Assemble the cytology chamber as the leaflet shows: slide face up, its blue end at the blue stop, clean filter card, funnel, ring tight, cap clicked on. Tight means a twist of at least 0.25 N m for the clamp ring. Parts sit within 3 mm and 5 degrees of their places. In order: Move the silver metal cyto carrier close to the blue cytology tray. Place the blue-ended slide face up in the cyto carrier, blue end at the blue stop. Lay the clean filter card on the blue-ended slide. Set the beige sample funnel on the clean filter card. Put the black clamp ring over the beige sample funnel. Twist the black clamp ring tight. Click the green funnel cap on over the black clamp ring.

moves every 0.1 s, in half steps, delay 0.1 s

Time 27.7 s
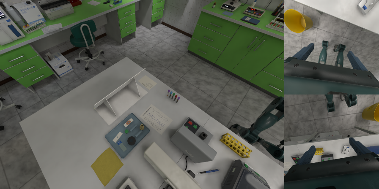C555 R733631299500600500578500437110e720592371 L782650249500600500422500563110e854607231

hold
R500504496 L503500498
R498514489500502500500 L507500493
R495532470500506500500 L521500485
R491554449500510500500 L537500472
R488574432500514500500e496508441 L556500461
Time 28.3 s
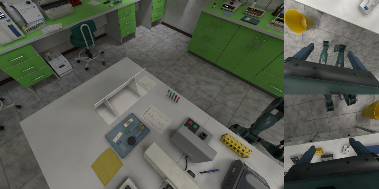C555 R732636294500600500576500435110e719593368 L785650247500600500422500563110e856608230

R487586423500516500500e499512430 L566500451
R487588419500518500500e499520423 L571500448
R487590416500518500500e500526417 L573500447
R487592416498518501500e502532416 L568500450
R486592417498518501500e504540415 L559500458
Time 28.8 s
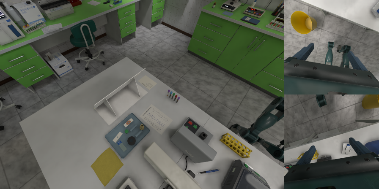C555 R729659273500600501564501424110e719597349 L804650233500600500422500563110e874613228

R485592415497518499500e508546415 L541500472
R485592415499518498500e512554414 L524500482
R486586421498516501500e514560420 L511500491
R488578428498516501500e509572431
R489560445498512501500e508562448
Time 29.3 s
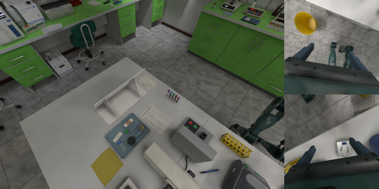C555 R725683251500600501552501414110e722611326 L812650227500600500422500563110e883617228

R493538467498508501500
R497516483
hold
hold
hold
B505500500
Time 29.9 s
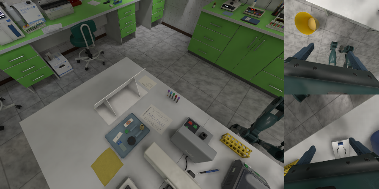C555 R723690245500600500547500412110e723620318 L812650228500600500422500563110e883617228

B518500500
B534501500
B543501500
B541501500
B530501500
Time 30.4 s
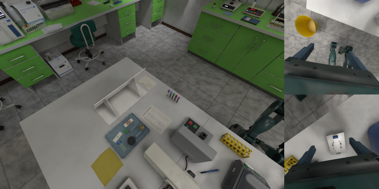C555 R716690235500600500547500412110e716620308 L804650218500600500422500563110e876617218

B513500500
hold
hold
hold
hold
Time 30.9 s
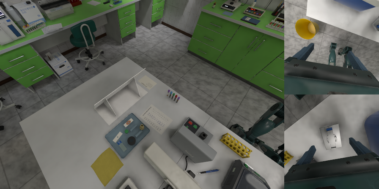C555 R711690229500600500547500412110e711620302 L799650212500600500422500563110e871617212

hold
hold
R500504500
R499510498
R496522498
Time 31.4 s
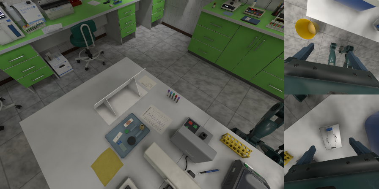C555 R711691229500600500547500412110e711620302 L799650212500600500422500563110e871617212

R496534498500502500500
R496546498
R496550498500502500500
R497552499
R500548500
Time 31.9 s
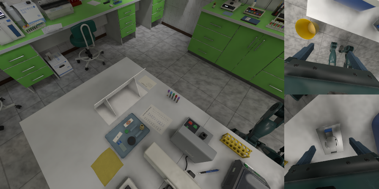C555 R710701228500600500546500411110e710625300 L799650212500600500422500563110e871617212

R500538500
R500528500
R500516500e494516501
Re493512504
R500502500
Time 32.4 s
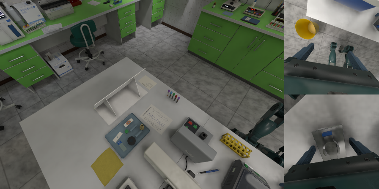C555 R710709228500600500546500411110e709631299 L799650212500600500422500563110e871617212

hold
R500500500500500500460
R500500500499500498460
R500500500500500500460
R500500500500500500468
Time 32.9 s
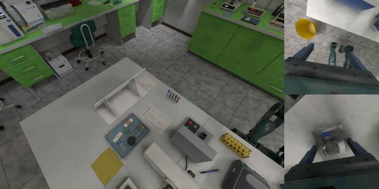C555 R710710228500600500546500411090e709632300 L799650212500600500422500563110e871617212

hold
hold
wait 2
R499498498 L502498503
R499494498 L507492507
R499486498 L518482517
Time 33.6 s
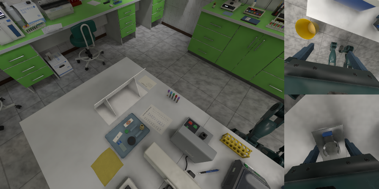C555 R710710228500600500546500411080e709632300 L799650212500600500422500563110e871617212

R499474498 L526474526
R500452500 L533466538
R501432502498502501500 L539460544
R506418513498510501500 L537462540e526480519
R509424530500522500500 L530470533e525476522
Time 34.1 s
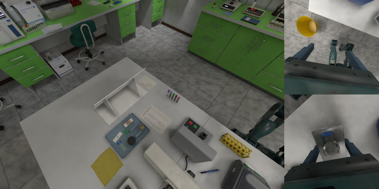C555 R710703229500600500546500411080e708628301 L806642220500600500422500563110e876615215

R515440554500538500500 L520480525e517484515
R520458577500552500500 L511488514
R523464589500560500500
R525466593502562499500
R526468595502564499500e479464577 L503500501
